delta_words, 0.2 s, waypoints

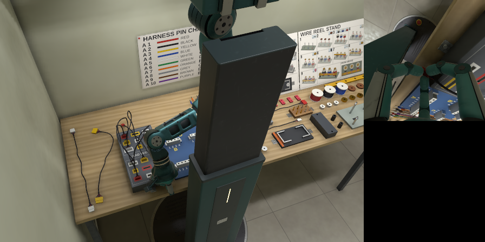R -39 1113 650, 7 99 8, -37 -5 93, 12, tips 0 -11 136, 11 6 137, -16 9 140. Base. Camera 1924, 1 75 67, 100 -2 0

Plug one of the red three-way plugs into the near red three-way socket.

R left 1 up 16 away 4 tipaway 1 close 2t500500500i477486478m529484471 B500500500
